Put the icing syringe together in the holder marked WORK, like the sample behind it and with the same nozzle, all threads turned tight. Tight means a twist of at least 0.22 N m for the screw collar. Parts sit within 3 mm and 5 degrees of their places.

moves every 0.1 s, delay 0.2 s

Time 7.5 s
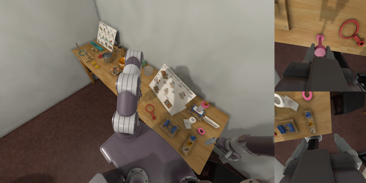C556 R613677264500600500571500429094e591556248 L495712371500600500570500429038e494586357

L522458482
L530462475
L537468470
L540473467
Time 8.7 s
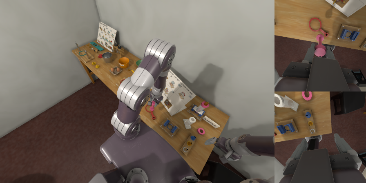C556 R613677264500600500571500429094e590556249 L530682343500600500570501429038e517558327

L537494470500500500500
L543496465
L545501463
L544506463
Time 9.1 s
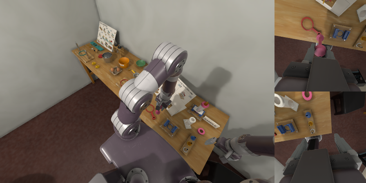C556 R613677264500600500571500429094e591556249 L543680334499600501570501429038e525557318

L541514466
L537523469
L526530478
L516533486
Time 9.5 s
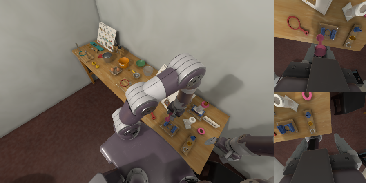C556 R613677265500600500571500429094e590556249 L561682319499600501570501429038e536562308

L506528493
L501521497
L499512499
L499505500
